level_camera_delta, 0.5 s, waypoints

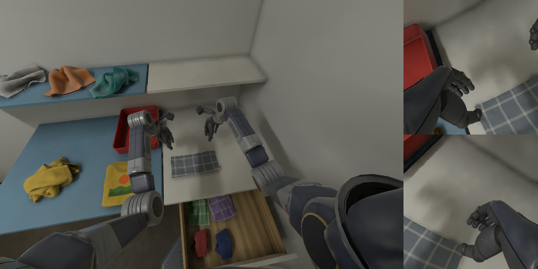R 34 637 480, -14 91 -39, -19 37 91, 40, tips 15 20 124, 21 74 125, 4 75 125, -12 75 122, -28 77 109. L -155 636 430, 34 89 -31, 12 -36 -92, 40, tips 15 -19 124, 21 -74 125, 4 -74 125, -13 -75 122, -27 -77 110. Base. Head -10 52. Camera 1491, 0 79 61, 100 0 0

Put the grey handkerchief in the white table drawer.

R486487481515437500504t500498500i500502500m500502500r500502500l500502500 L521488456517565514504t500502500i500498500m500498500r500498500l500499500 B500500500
